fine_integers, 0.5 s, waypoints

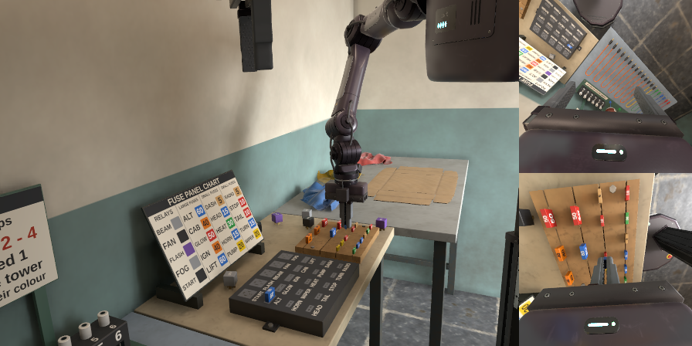R 183 -400 71, 0 0 -100, -80 61 0, 4. L 498 115 516, 0 0 -100, 0 100 0, 110. Base. Camera 578 645 498, -14 -96 -24, -99 16 -5
18306,-39969,7131,-13929,28125,31,402,49828,11501,51564,-4,-31399,-33,11000,0,0,0

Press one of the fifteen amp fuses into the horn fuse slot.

30951,-23736,7556,-13941,28141,42,0,49895,11516,51540,-3,-31406,-13,11000,3,7,1
